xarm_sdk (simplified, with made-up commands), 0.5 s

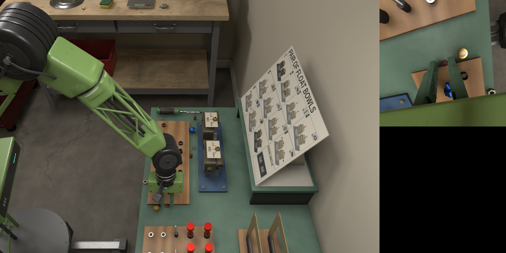R 768 -223 904, -4 -20 -98, -98 21 0, 20. Base. Camera 740 -722 1866, 14 65 -75, 98 -20 1
arm.set_servo_cartesian([768.1, -222.8, 904.4, 180.0, -11.9, -102.0])
arm.set_gripper_position(163)
base.move(0.0, 0.0, 0.0)

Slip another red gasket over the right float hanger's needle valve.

arm.set_servo_cartesian([767.0, -226.2, 887.6, 179.8, -13.9, -102.0])
base.move(0.1, 0.0, 0.0)
